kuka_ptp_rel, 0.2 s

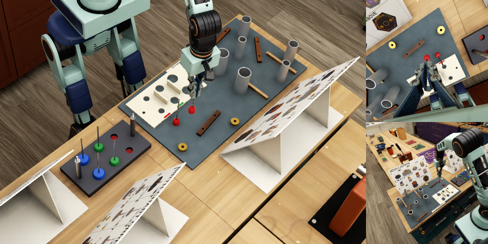R joints -28 30 -36 98 20 59 -8, 527 7 166, 0 0 -100, -12 -99 0, 2. Torso joints 405. Base. Camera 1296 -801 1539, -41 42 -81, 62 78 9

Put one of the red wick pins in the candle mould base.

PTP_REL {A1 0.34, A2 -2.54, A3 -0.96, A4 -2.79, A5 -2.08, A6 4.86, A7 0.59}
GRIP(0.0)
